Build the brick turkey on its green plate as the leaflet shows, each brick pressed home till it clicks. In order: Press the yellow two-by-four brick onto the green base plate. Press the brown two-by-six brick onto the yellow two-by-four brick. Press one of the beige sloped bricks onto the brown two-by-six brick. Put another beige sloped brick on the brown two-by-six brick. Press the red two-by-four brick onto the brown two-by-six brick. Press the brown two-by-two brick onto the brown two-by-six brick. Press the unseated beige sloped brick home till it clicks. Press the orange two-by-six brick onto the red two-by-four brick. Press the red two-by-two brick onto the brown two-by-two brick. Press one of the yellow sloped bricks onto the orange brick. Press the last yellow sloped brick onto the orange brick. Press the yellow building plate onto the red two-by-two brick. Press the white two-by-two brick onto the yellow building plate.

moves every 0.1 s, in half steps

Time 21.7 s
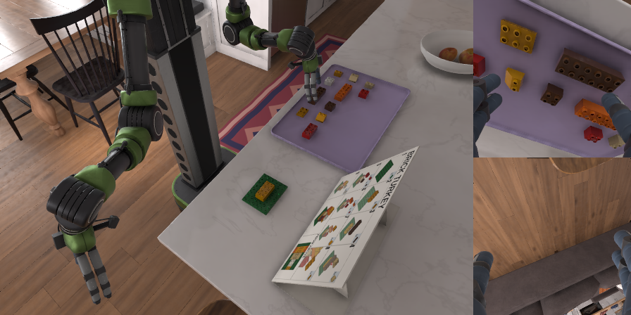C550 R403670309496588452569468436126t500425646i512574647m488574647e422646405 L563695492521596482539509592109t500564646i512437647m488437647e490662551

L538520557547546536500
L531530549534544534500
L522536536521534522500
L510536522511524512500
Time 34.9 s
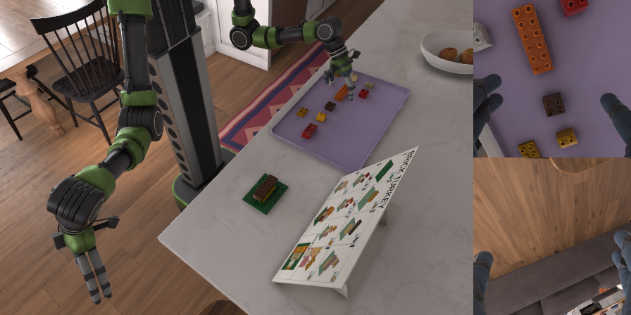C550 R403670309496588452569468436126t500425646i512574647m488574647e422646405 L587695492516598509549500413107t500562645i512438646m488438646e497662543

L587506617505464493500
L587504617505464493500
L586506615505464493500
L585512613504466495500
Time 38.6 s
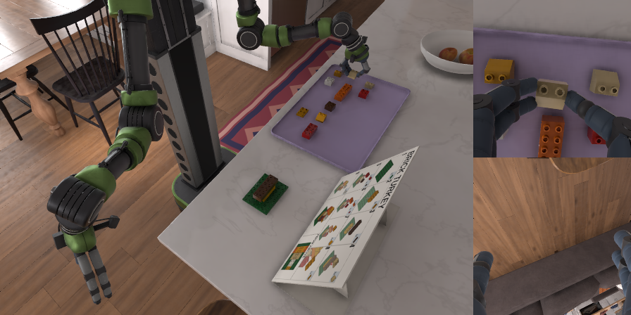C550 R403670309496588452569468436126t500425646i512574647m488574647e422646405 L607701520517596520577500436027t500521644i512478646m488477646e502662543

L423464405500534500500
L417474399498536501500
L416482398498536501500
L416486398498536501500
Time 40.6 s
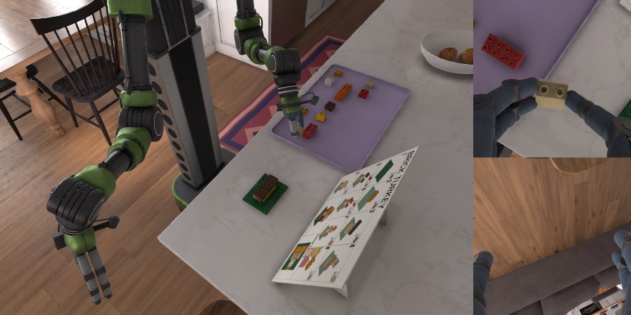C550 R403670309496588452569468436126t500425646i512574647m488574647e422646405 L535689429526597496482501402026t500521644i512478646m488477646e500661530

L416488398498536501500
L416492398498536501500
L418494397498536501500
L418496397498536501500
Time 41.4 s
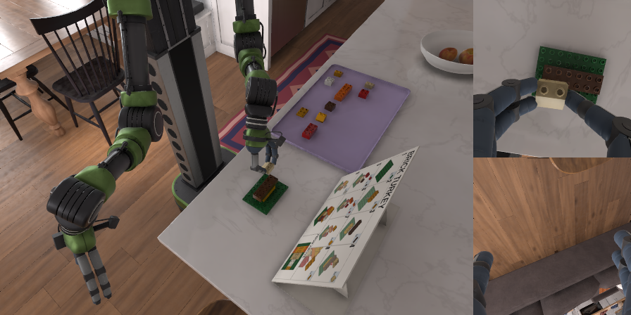C550 R403670308496588452569468436126t500425646i512574647m488574647e422646405 L508689394522597486444501417026t500521644i512478646m488477646e499653503

L461532453498520501500
L480534477
L494524497
L499512503500502500500
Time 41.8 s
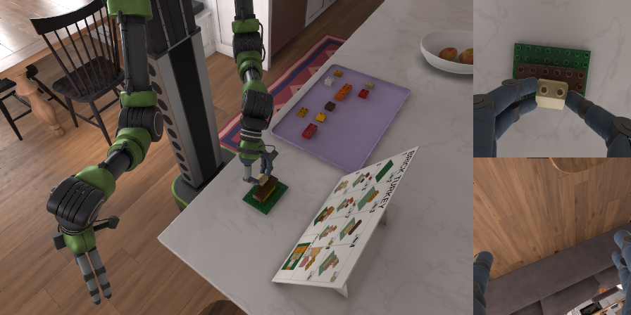C550 R403670309496588452569468436126t500425646i512574647m488574647e422646405 L504694389521596484439500421026t500521644i512478646m488477646e498650498

hold
hold
hold
L499508503502494499500
L500516504501490497500
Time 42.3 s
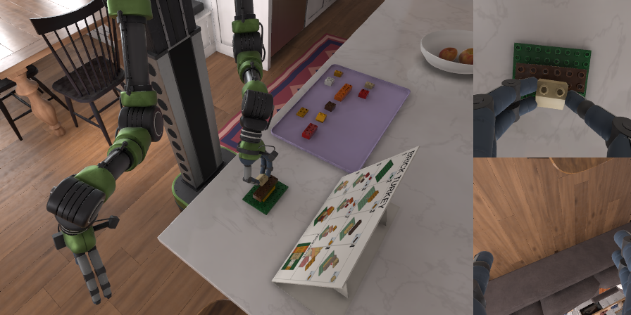C550 R403670309496588452569468436126t500425646i512574647m488574647e422646405 L504695389521597485439501421026t500521644i512478646m488477646e498650498

L500518504
L500514504501496497500
L499508503
hold
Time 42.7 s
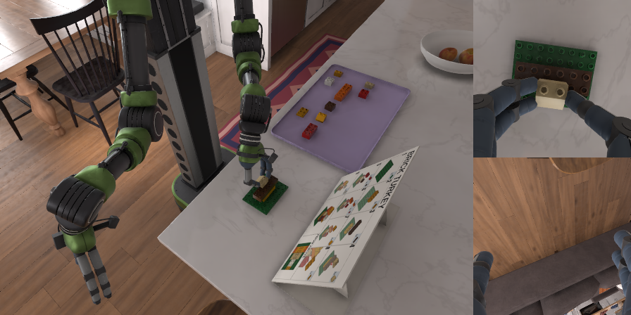C550 R403670309496588452569468436126t500425646i512574647m488574647e422646405 L504698389523596486442502419026t500521644i512478646m488477646e497650498

hold
hold
L499500503
L502504504501498502500
L502510504504498507500
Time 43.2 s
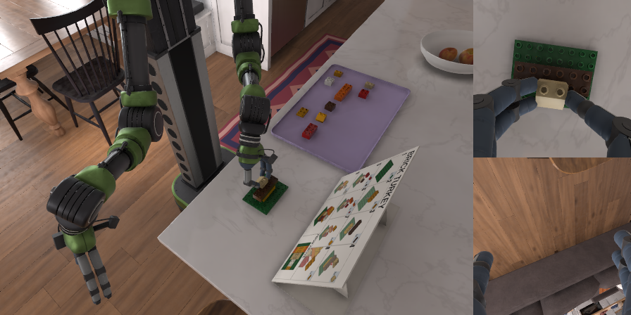C550 R403670309496588452569468436126t500425646i512574647m488574647e422646405 L504699389523596487442503419026t500521644i512478646m488477646e497650497

L501512502508500511500
L501512502509500513500
L501512502508500511500
L502510504507500508500
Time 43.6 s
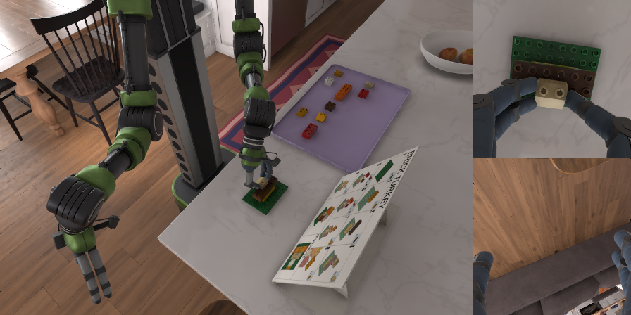C550 R403670309496588452569468436126t500425646i512574647m488574647e423646405 L504700389517598491442503419026t500520644i512478646m488477646e499648495

L500508504
L500504504497500495500
L498500505492500489500
L498498505
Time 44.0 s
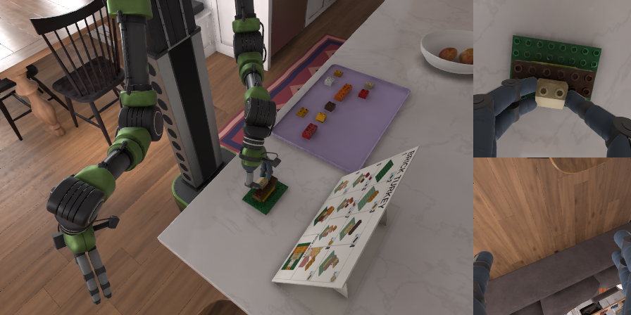C550 R403670309496588452569468436126t500425646i512574647m488574647e422646405 L504700389518598490442503419026t500520644i512478646m488477646e498648495

hold
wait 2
Lt500494499i500506498m500506499
L499496503t500500499i500501500m500501500
L499490503t500501500i500498500m500498500
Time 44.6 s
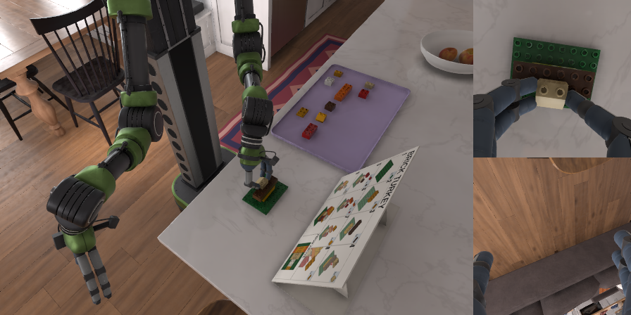C550 R403670309496588452569468436126t500425646i512574647m488574647e422646405 L504700389520597489442502419028t500521644i512477647m488476646e498649496

L501480502t500502500i500497500m500497500
L501466502t500503500i500496500m500496500
L503452505t500507501i500493500m500494500
L515446519501492502500t500507501m500496500
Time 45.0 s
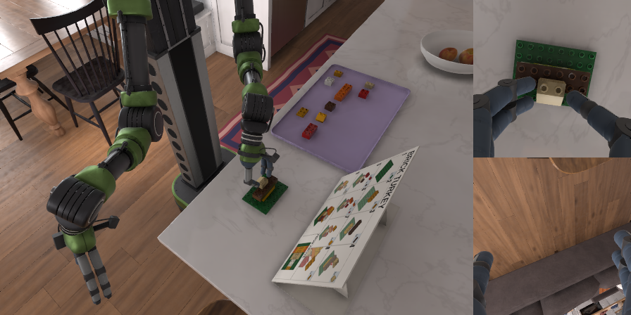C550 R403670309496588452569468436126t500425646i512574647m488574647e422646405 L504696389520597489442502419034t500524644i512474647m488473646e498649496

L532444537502484504500t500506501i500496500
L560456563504474507500m500499500
L581470585505470509500
L596486600506466511500
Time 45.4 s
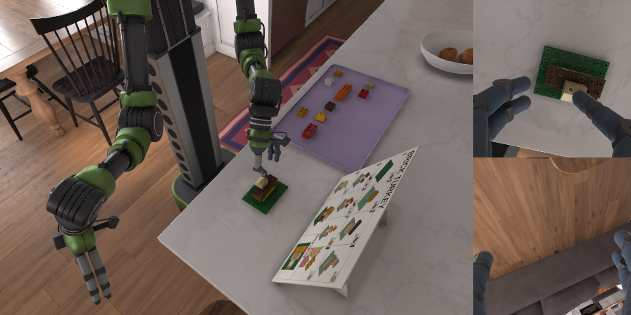C550 R403670309496588452569468436126t500425646i512574647m488574647e422646405 L512687397518598492452502412045t500531645i512469647m488470646e501652501

L601494604506466511500t500501501
L601500604503464510500
L599502605503464510500t500501500
L599504605503464510500
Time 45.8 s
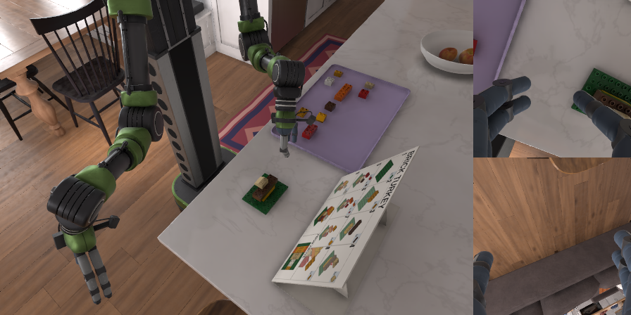C550 R403670309496588452569468436126t500425646i512574647m488574647e422646405 L530687415512599497471501404046t500532646i512469647m488469646e504657513

L599506605504466511500
L601508604501466511500
L601508604501466511500
L602510606501464511500
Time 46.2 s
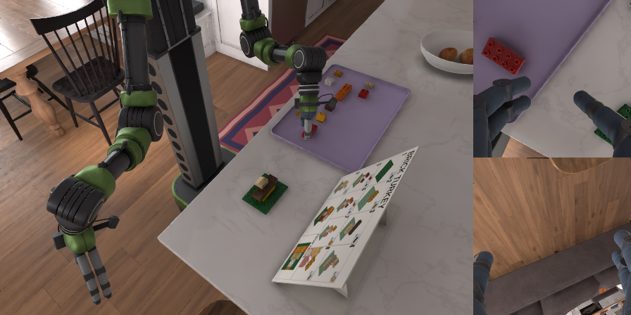C550 R403670309496588452569468436126t500425646i512574647m488574647e422646405 L547688433506600500492501400046t500532645i512469647m488469646e507659523

L601508604501464511500
L601510604501464511500
L599510605499466510500
L600510607499466510500
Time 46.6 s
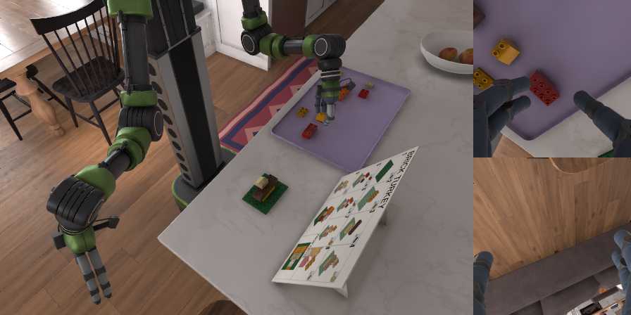C550 R403670309496588452569468436126t500425646i512574647m488574647e422646405 L562690448499600501510501401046t500532645i512469647m488469646e508660529

L600508607499466510500
L602508606499466510500
L601510604496466509500
L601510604496464509500
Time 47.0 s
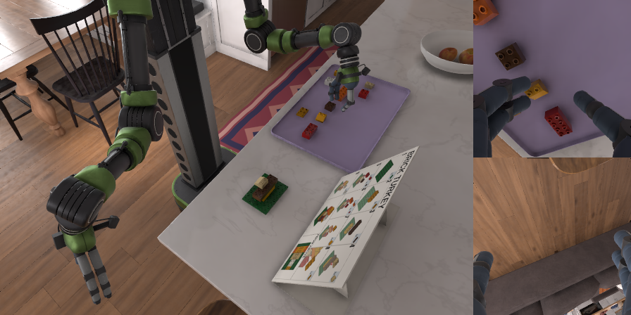C550 R403670309496588452569468436126t500425646i512574647m488574647e422646405 L581692468492600498533501405046t500532645i512469647m488469646e512660533

L599510605496464509500
L600510607496464509500
L598510608494466510500
L600508607493466508500
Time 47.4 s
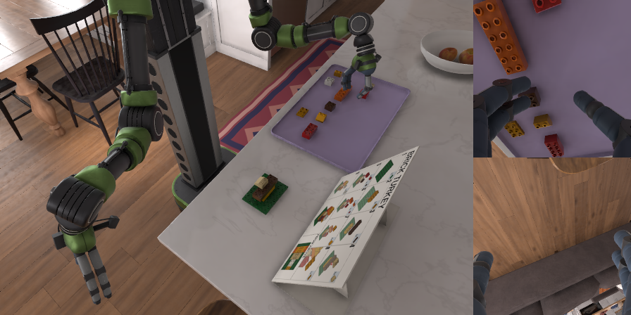C550 R403670309496588452569468436126t500425646i512574647m488574647e422646405 L599694486487599493552501414046t500532645i512469647m488469646e519659535

L600510607493466508500
L600512607494466506500
L598516604494466506500
L586524594494468506500
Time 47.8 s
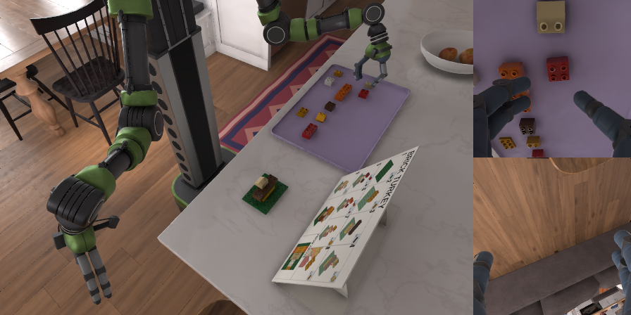C550 R403670309496588452569468436126t500425646i512574647m488574647e422646405 L616696503484598485568500427046t500532645i512469647m488469646e529656539

L570532578494472506500
L545536553495480503500
L525536529498488501500
L509524513
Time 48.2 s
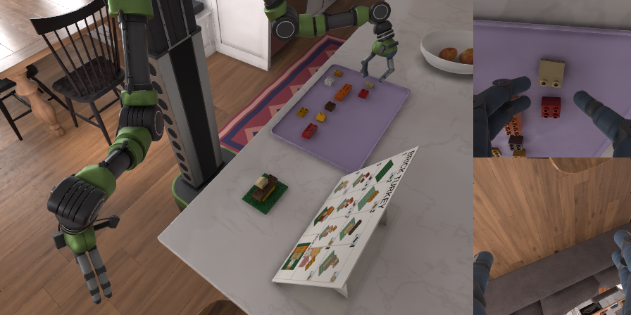C550 R403670309496588452569468436126t500425646i512574647m488574647e422646405 L626702514483596480577500437046t500532645i512469647m488469646e535653542

hold
L499502503
L498500501
hold
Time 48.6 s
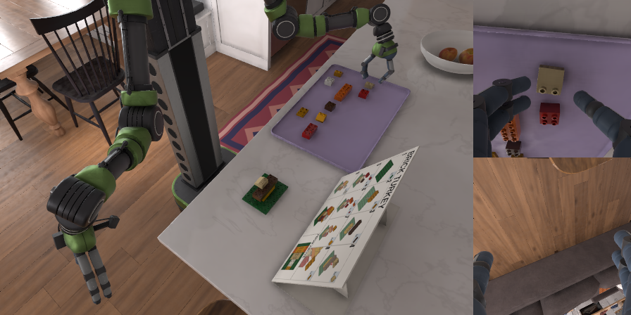C550 R403670309496588452569468436126t500425646i512574647m488574647e422646405 L626703514484597480578500437046t500532645i512469647m488469646e535653542

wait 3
L498500501
hold
hold
L494518501500506500500
L492534502500512500500
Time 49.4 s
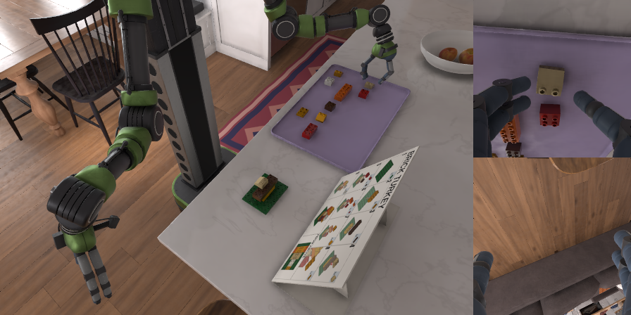C550 R403670309496588452569468436126t500425646i512574647m488574647e422646405 L626705514483597481577500436046t500532645i512469647m488469646e535653542

L492540502498512501500
L496532502
L499520503
hold
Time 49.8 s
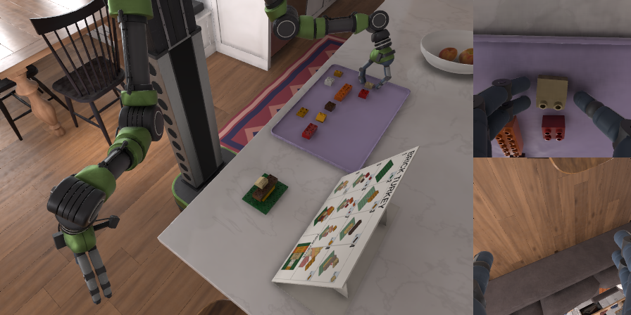C550 R403670309496588452569468436126t500425646i512574647m488574647e422646405 L625710514482596481574500433046t500532645i512469647m488469646e536653542

hold
hold
hold
Lt500496500i500504500m500504500
Lt500488500i500512500m500512500
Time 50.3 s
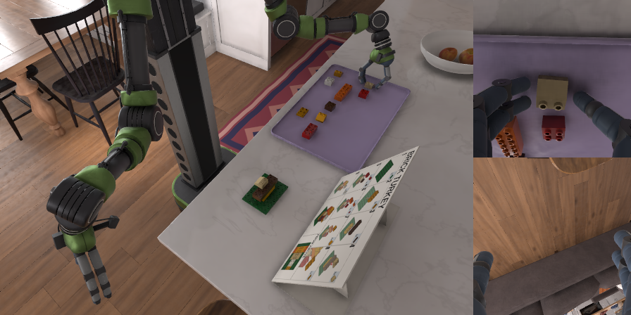C550 R403670309496588452569468436126t500425646i512574647m488574647e422646405 L625710514482597481574501433043t500530645i512469646m488471647e536653542

hold
Lt500495500i500511500m500505500
Li500505500
Lt500496499i500502500m500504499
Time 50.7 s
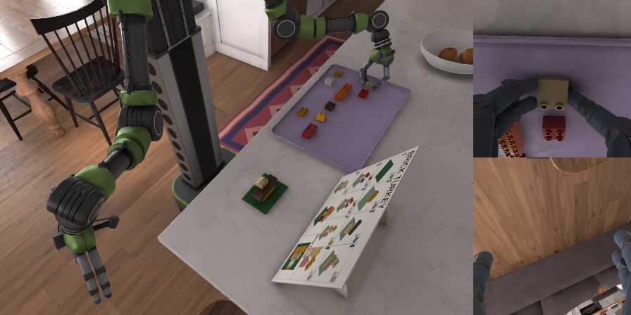C550 R403670309496588452569468436126t500425646i512574647m488574647e422646405 L625710514482597481574500433030t500524646i512477647m488478647e536653542

Lt500489496i500505498m500508497
Lt500483494i500510497m500513496
L498502501t500484494i500512497m500513496
L498492501i500512497m500514496
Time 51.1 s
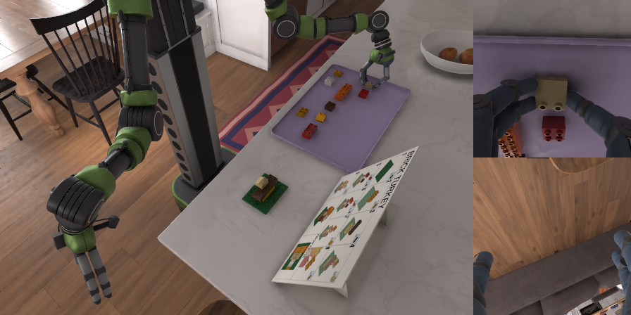C550 R403670309496588452569468436126t500425646i512574647m488574647e422646405 L625710514482597481574500433027t500521644i512477646m488478646e536653542

L496480500499502498500
L488460491499506498500t500488496i500510497m500512496
L476446477500512500500t500491497i500508498m500510497
L454442450500522500500
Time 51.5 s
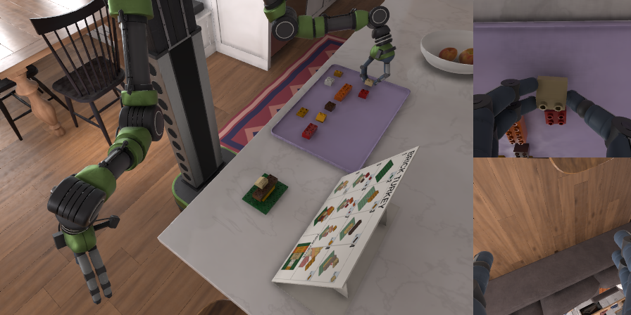C550 R403670309496588452569468436126t500425646i512574647m488574647e422646405 L623704511482597482571500429027t500522645i512477646m488478647e535654542

L434450426500528500500
L419462407500532500500t500490497
L414472401498532501500t500488497i500509498m500511497
L413480400498532501500t500487496i500510497m500512496
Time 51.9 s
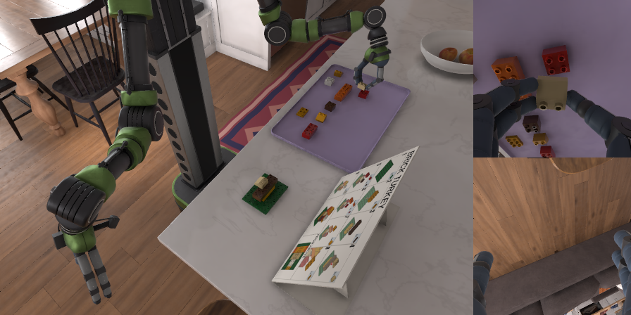C550 R403670309496588452569468436126t500425646i512574647m488574647e422646405 L610697496479597485557500418027t500522645i512477646m488478647e529656538

L411484401498532501500t500485495i500512497m500514496
L411486401499534503500
L411486401499534503500t500487496i500510497m500512496
L412486402498532501500t500489496i500509497m500511496
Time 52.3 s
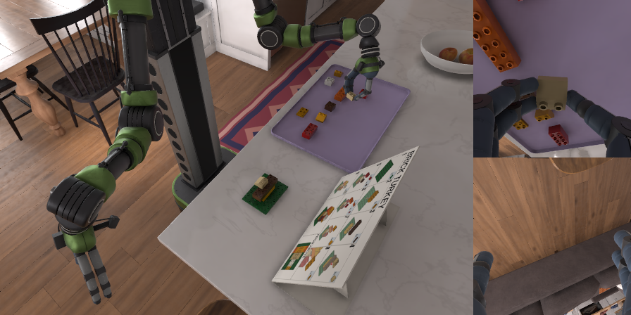C550 R403670309496588452569468436126t500425646i512574647m488574647e422646405 L594695478476597490539500408027t500521645i512478646m488479647e523658534

L411486401498532501500t500487496i500510497m500512496
L411486401500532500500t500490497i500508498m500509497
L411486401500532500500t500488496i500509497m500511497
L414486401498532501500t500490497i500508498m500509497
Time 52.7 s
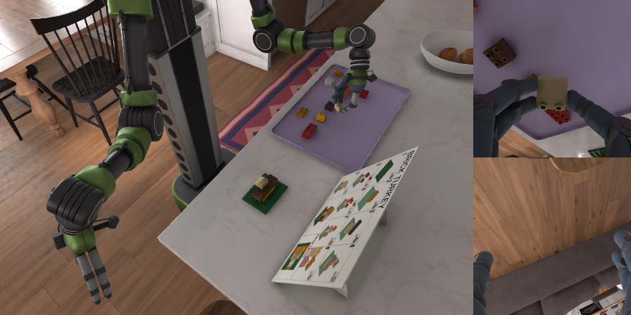C550 R403670309496588452569468436126t500425646i512574647m488574647e422646405 L579693461475597495521501402027t500522645i512478646m488479646e519658529

L414486401498532501500t500489497m500510497
L414486401498532501500t500488496i500510497m500511497
L411486401498532501500t500490497i500508498m500509497
L411486401498532501500t500488496i500509497m500511497
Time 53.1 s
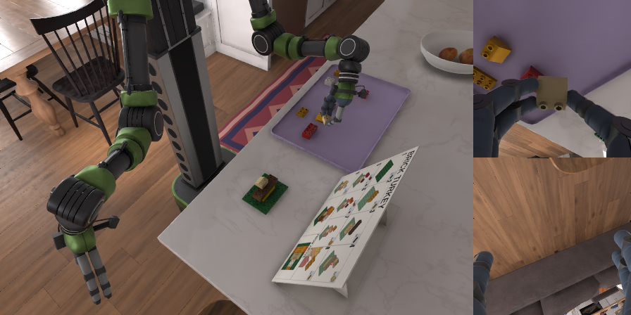C550 R403670309496588452569468436126t500425646i512574647m488574647e422646405 L564690443475597500502500400027t500522645i512478646m488478646e518657522

L411484401498534501500t500490497i500508498m500509497
L411486401498534501500t500488496i500509497m500511497
L412484402498532501500t500490497i500508498m500509497
L411486401498532501500t500488496i500509497m500511497
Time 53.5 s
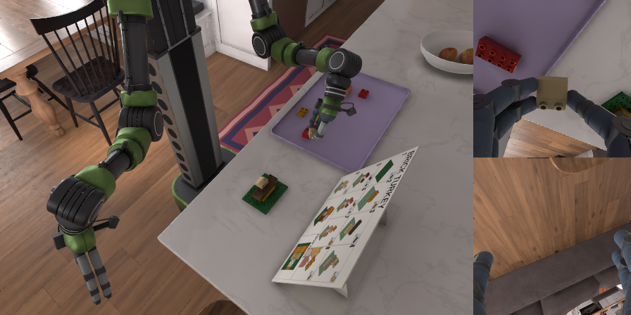C550 R403670309496588452569468436126t500425646i512574647m488574647e422646405 L551688428475597504484500401027t500522645i512478646m488479646e518654512

L412486402498532501500t500490497i500508498m500509497
L411488401500532500500
L411490401500532500500t500489497m500510497
L411492401500532500500t500487496i500510497m500511497
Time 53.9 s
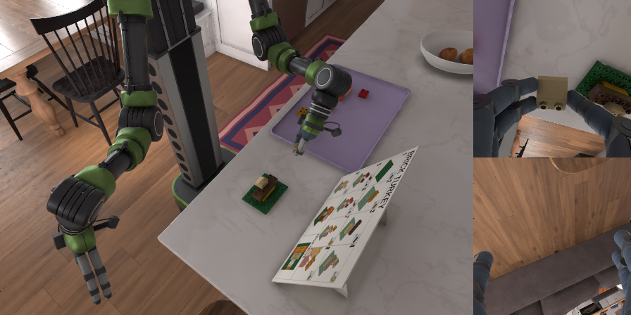C550 R403670309496588452569468436126t500425646i512574647m488574647e422646405 L535687411476597510466501406027t500522645i512478646m488478646e517648499

L411494401498532501500t500486495i500511496m500513496
L411498401498532501500t500485495i500512496
L413504404498532501500
L422514415498530501500
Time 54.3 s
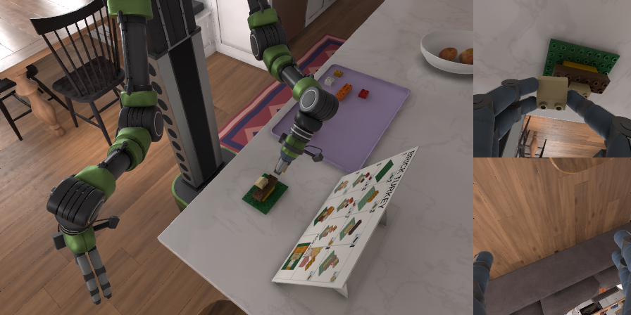C550 R403670309496588452569468436126t500425646i512574647m488574647e422646405 L518687391478596515446501416026t500522645i512478646m488479646e515637483

L435522431497524499500
L457530455497516499500
L477532479497510499500
L494524497
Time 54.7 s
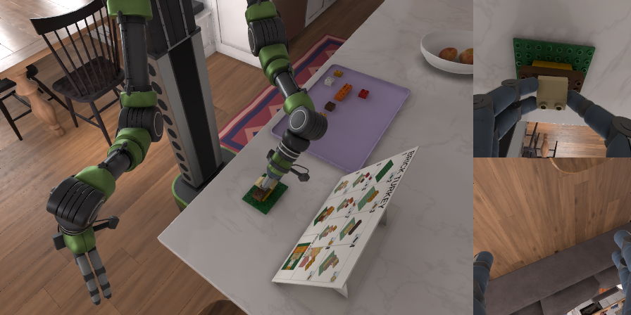C550 R403670308496588452569468436126t500425646i512574647m488574647e422646405 L511692383480597517438501422026t500522645i512478646m488479646e513625472

Lt500488496i500509497m500511496
Lt500490497i500508498m500509497
hold
hold
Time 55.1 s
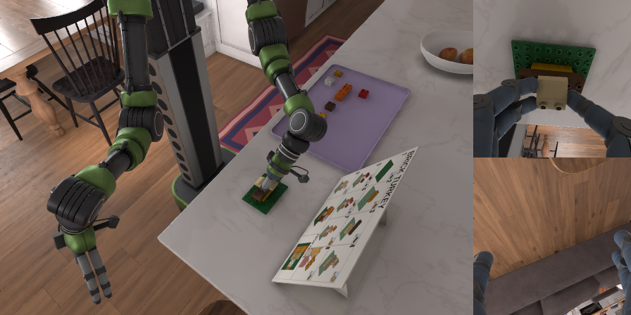C550 R403670309496588452569468436126t500425646i512574647m488574647e422646405 L511693383480597516438500422027t500522645i512477646m488478646e513625471

hold
hold
L498496505
hold
hold
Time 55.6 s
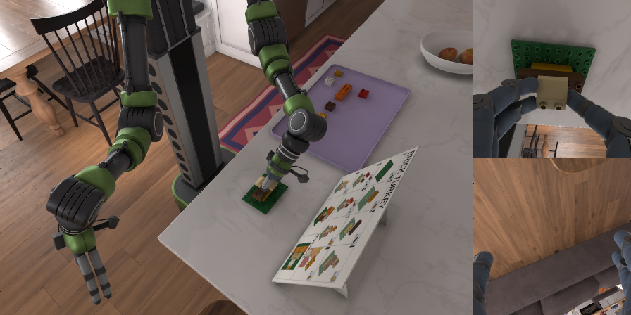C550 R403670309496588452569468436126t500425646i512574647m488574647e422646405 L511693383480597516438500422027t500522645i512477646m488478646e513625472

hold
L498512508502504499500
L494524510502508499500
L493528508502508499500
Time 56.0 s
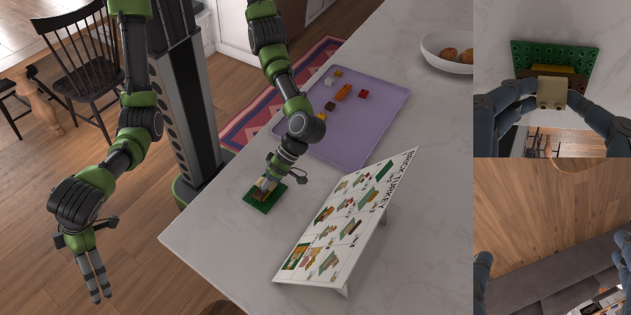C550 R403670309496588452569468436126t500425646i512574647m488574647e422646405 L511696384481597518436501423027t500522645i512477646m488478646e513624471

L495522507
L498510505
hold
hold
hold
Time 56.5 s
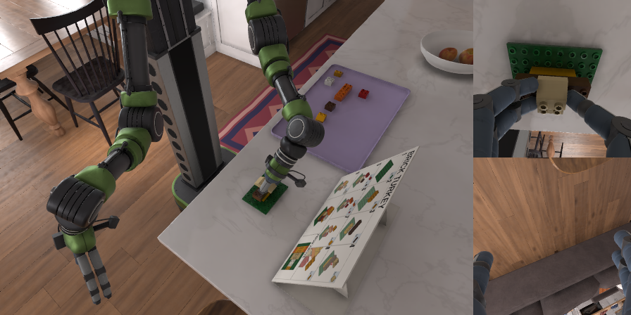C550 R403670309496588452569468436126t500425646i512574647m488574647e422646405 L511698384481597518435501424027t500522645i512477646m488478646e513623470

L497502504
L497506504499500498500
L496510505494500494500
L497512506492500489500
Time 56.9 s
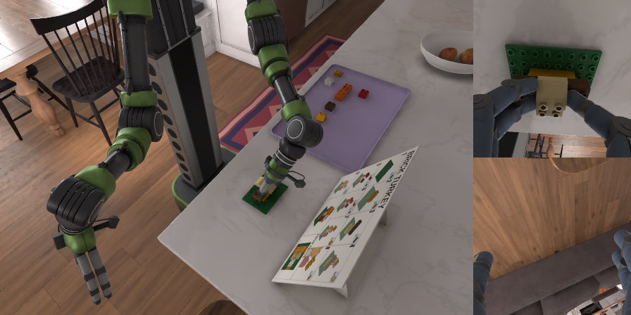C550 R403670309496588452569468436126t500425646i512574647m488574647e422646405 L510699384483597516435501424027t500522645i512477646m488478646e513623470

L498514508489500488500i500509497m500510497
L498514508491500487500t500488496i500510496m500511497
Lt500486495i500511496m500513496
L499510507498500496500i500512496
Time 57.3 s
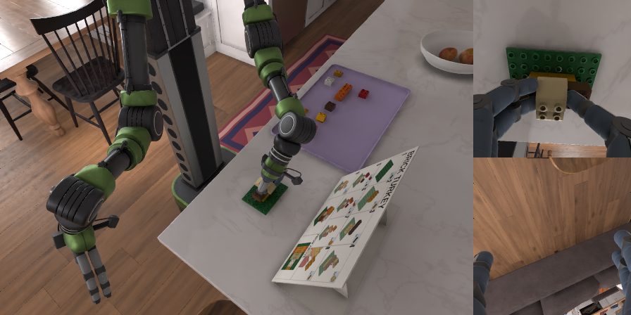C550 R403670309496588452569468436126t500425646i512574647m488574647e422646405 L510700384489599511435501424026t500521644i512477646m488478646e510629474

L501506506505500504500
L503502505510500510500
R501498502 L501500506510500510500
hold
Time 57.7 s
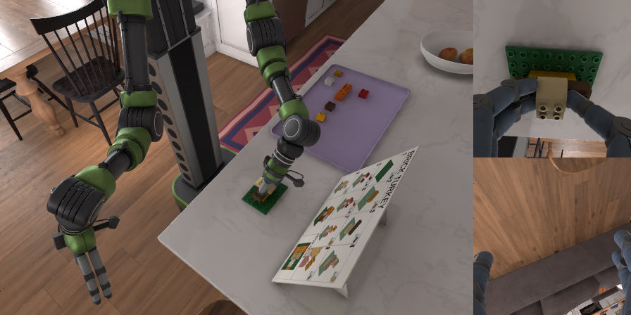C550 R403670308496588452569468436126t500425646i512574647m488574647e422646405 L510700384484598515435501424026t500521644i512477646m488478646e512625471

hold
hold
L499498507t500490497i500509497m500510497
L499496507t500497499i500503499m500503499
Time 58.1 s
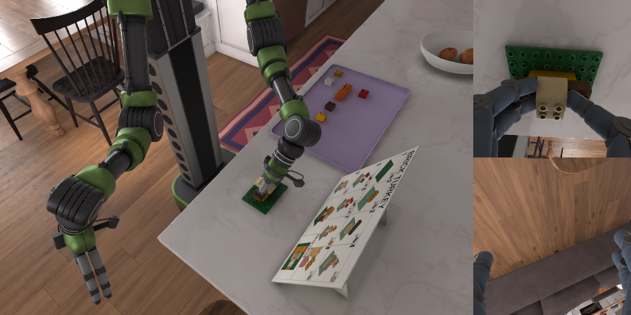C550 R403670309496588452569468436126t500425646i512574647m488574647e422646405 L510700384484597516435501424027t500521644i512477646m488478646e512625471

L500490504t500501500i500499500m500499500
L500480504499500498500t500502500i500498500m500498500
L499462503491498491500t500503500i500497500m500497500
L496450505483498482500t500504500i500496500m500496500
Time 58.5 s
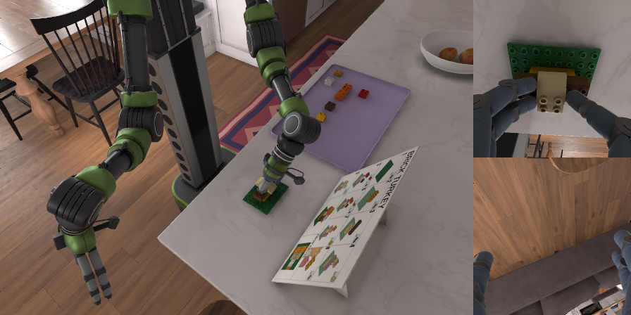C550 R403670308496588452569468436126t500425646i512574647m488574647e422646405 L510696384486598513435501424032t500525645i512475646m488475646e511628473

L480458502480498479500t500504500i500497500m500496500
L466476496483498482500t500504500
L455494488485498485500i500499500m500498500
L457502485488498486500t500502501i500499501
